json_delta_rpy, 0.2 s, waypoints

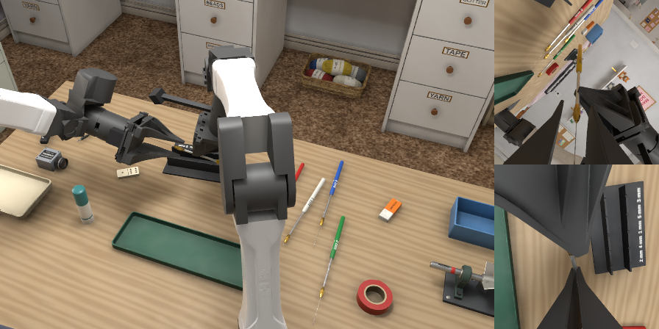R 435 -76 927, 10 17 -98, 99 9 12, 3. L 434 -35 929, -4 -97 -25, 50 -24 83, 28. Camera -261 -332 1642, 68 15 -71, 23 -97 2

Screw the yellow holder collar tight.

{"right": {"position": {"x": 0.7, "y": -7.7, "z": -5.3}, "rotation": {"roll": -0.3, "pitch": 0.3, "yaw": -0.1}, "grip": 0.00}, "left": {"position": {"x": -4.2, "y": 9.2, "z": 2.1}}}
